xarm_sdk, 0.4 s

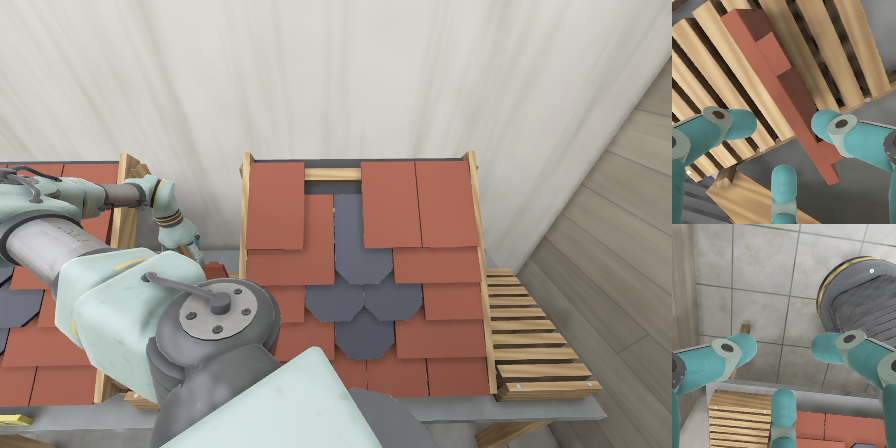R 299 -496 1283, 0 0 -100, -56 83 0, 41, tips 0 -29 147, 25 14 147, -25 14 147. L -5 742 1010, 0 0 -100, 55 84 0, 41, tips 0 29 147, 25 -14 147, -25 -14 147. Base. Head 56 38. Camera 70 72 1549, 45 65 -62, 82 -57 0
right.set_servo_cartesian([298.9, -495.6, 1283.1, -179.8, 0.2, -145.8])
right.set_gripper_position(246)
right.move_thumb(0.0, -28.6, 146.9)
right.move_index(24.8, 14.4, 146.9)
right.move_middle(-24.8, 14.1, 146.7)
left.set_servo_cartesian([-4.8, 741.9, 1010.1, 179.8, 0.1, 146.7])
left.set_gripper_position(247)
left.move_thumb(0.0, 28.8, 146.5)
left.move_index(24.6, -14.4, 146.6)
left.move_middle(-24.9, -14.3, 147.0)
base.move(0.0, 0.0, 0.0)
head.move(55.5, 37.9)

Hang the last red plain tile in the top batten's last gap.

right.set_servo_cartesian([298.7, -495.6, 1283.2, -179.9, 0.2, -145.8])
right.set_gripper_position(245)
right.move_index(25.2, 14.4, 147.0)
right.move_middle(-25.5, 14.5, 146.5)
left.set_servo_cartesian([-4.7, 744.5, 1009.6, 179.8, 0.0, 146.7])
left.set_gripper_position(246)
left.move_thumb(0.0, 28.3, 145.8)
left.move_index(25.2, -14.2, 146.7)
left.move_middle(-24.9, -14.2, 147.3)
head.move(55.4, 37.9)
